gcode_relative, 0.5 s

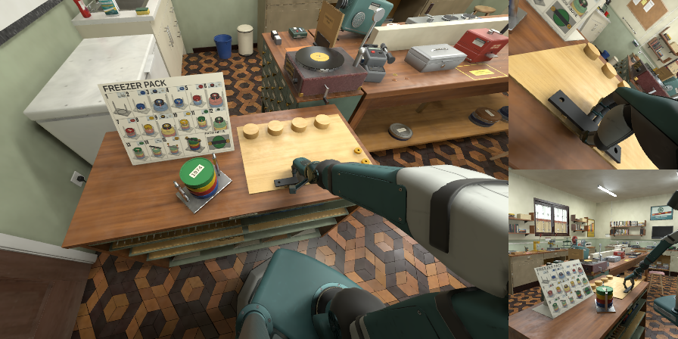R 381 237 847, 4 -5 -100, 77 63 0, 23, tips 15 29 124, 21 67 125, 4 67 125. Base. Head 30 56. Camera 2 208 1421, 49 28 -83, 49 -87 0

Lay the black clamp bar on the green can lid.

G91 G1 X-3.2 Y16.7 Z58.8 A0.0 B-0.1 C1.9 S7.8
M100 (thumb) -0.2 1.1 -0.5
M100 (index) 0.0 -1.3 -1.3
M100 (middle) 0.2 -1.1 -0.2
